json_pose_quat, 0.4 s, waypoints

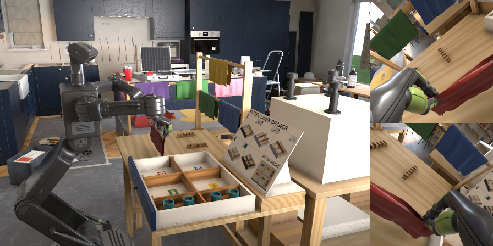R 443 -101 149, 2 0 -100, 100 -7 2, 0, tips 15 37 125, 24 47 125, 6 49 125, -10 42 56, -22 42 51. L 456 127 148, 1 -1 -100, -100 6 -1, 0, tips 13 -35 125, 23 -47 124, 6 -48 125, -10 -43 56, -22 -42 51. Base. Camera -87 -1713 717, 36 89 -28, 93 -37 0
{"right": {"position": [0.443, -0.101, 0.149], "rotation": [0.006, 0.730, 0.683, 0.006], "gripper": 0.000, "thumb": [0.015, 0.037, 0.125], "index": [0.024, 0.047, 0.125], "middle": [0.006, 0.049, 0.125], "ring": [-0.010, 0.042, 0.056], "little": [-0.022, 0.042, 0.051]}, "left": {"position": [0.456, 0.127, 0.148], "rotation": [0.002, -0.685, 0.728, -0.006], "gripper": 0.000, "thumb": [0.013, -0.035, 0.125], "index": [0.023, -0.047, 0.124], "middle": [0.006, -0.048, 0.125], "ring": [-0.010, -0.043, 0.056], "little": [-0.022, -0.042, 0.051]}, "base": [0.000, 0.000, 0.000]}

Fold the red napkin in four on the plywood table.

{"right": {"position": [0.453, -0.122, 0.129], "rotation": [0.004, 0.730, 0.684, 0.003], "thumb": [0.020, 0.074, 0.106], "index": [0.018, 0.033, 0.118], "middle": [0.005, 0.034, 0.115], "ring": [-0.010, 0.043, 0.056], "little": [-0.021, 0.041, 0.051]}, "left": {"position": [0.465, 0.107, 0.128], "rotation": [0.001, -0.682, 0.731, -0.002], "thumb": [0.020, -0.071, 0.108], "index": [0.018, -0.031, 0.117], "middle": [0.004, -0.033, 0.116], "ring": [-0.010, -0.044, 0.056]}}
